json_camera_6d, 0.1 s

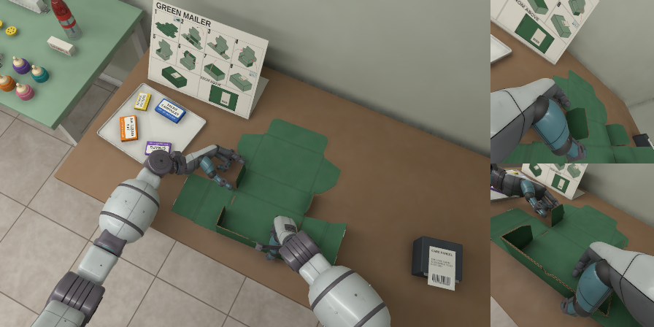R 83 251 1233, -26 56 79, 19 -77 61, 35, tips 22 17 153, 22 91 153, 8 54 91. L -35 29 1310, 85 52 9, -36 69 -63, 64, tips 21 0 153, 21 -115 154, 9 -54 93. Base. Camera 1260, 0 -40 -92
{"right": {"position": [0.083, 0.251, 1.233], "rotation": [-0.948, -0.303, -0.095, 0.186, -0.772, 0.608], "gripper": 0.035, "thumb": [0.022, 0.017, 0.153], "index": [0.022, 0.091, 0.153], "middle": [0.008, 0.054, 0.091]}, "left": {"position": [-0.035, 0.029, 1.310], "rotation": [0.388, -0.502, -0.773, -0.358, 0.691, -0.628], "gripper": 0.064, "thumb": [0.021, 0.000, 0.153], "index": [0.021, -0.115, 0.154], "middle": [0.009, -0.054, 0.093]}, "base": [0.000, 0.000, 0.000]}

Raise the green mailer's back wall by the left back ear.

{"right": {"position": [0.081, 0.266, 1.247], "rotation": [-0.946, -0.311, -0.091, 0.179, -0.736, 0.653], "gripper": 0.034, "thumb": [0.022, 0.021, 0.153], "index": [0.021, 0.095, 0.154], "middle": [0.008, 0.054, 0.091]}, "left": {"position": [-0.012, 0.039, 1.311], "rotation": [0.389, -0.506, -0.770, -0.365, 0.683, -0.633], "gripper": 0.064, "thumb": [0.021, 0.000, 0.153], "index": [0.021, -0.115, 0.154], "middle": [0.009, -0.054, 0.092]}, "base": [0.000, 0.000, 0.000]}
